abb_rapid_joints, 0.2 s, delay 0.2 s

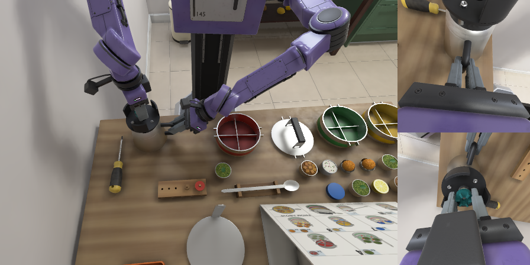R joints 148 13 14 94 -3 -68 -85, 534 -229 161, 0 0 -100, 85 52 0, 33. L joints 96 14 65 83 132 28 -56, 527 -140 60, 7 -76 -64, -100 -9 0, 14. Torso joints 702. Base. Camera 896 -50 674, -50 -1 -87, -3 100 1
T_ROB_R: MoveAbsJ [148.0,13.2,13.9,94.1,-3.3,-68.3,-85.3], vmax, fine, tool0;
T_ROB_R: g_MoveTo 32.9;
T_ROB_L: MoveAbsJ [96.4,13.9,64.9,82.7,131.5,27.9,-56.2], vmax, fine, tool0;
T_ROB_L: g_MoveTo 13.7;
Set_torso [701.6];
Set_base [0.0,0.0,0.0];

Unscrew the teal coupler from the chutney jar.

T_ROB_R: MoveAbsJ [142.2,27.8,28.4,94.0,-20.4,-77.1,-136.5], vmax, fine, tool0;
T_ROB_R: g_MoveTo 0.1;
T_ROB_L: MoveAbsJ [96.4,13.9,64.9,82.7,131.6,28.0,-56.1], vmax, fine, tool0;
T_ROB_L: g_MoveTo 0.0;
